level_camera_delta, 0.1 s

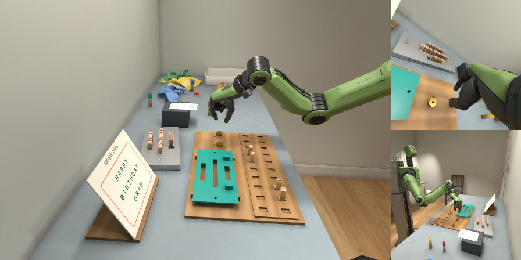R 98 367 887, 3 98 22, -88 -7 47, 11, tips 14 28 125, 15 65 126, 6 43 74, -10 40 66. Base. Camera 482, 1 42 91, 100 -3 0

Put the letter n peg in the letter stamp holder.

R539501509500513496499t500501500i499500500m500500500r500499499 B500500500
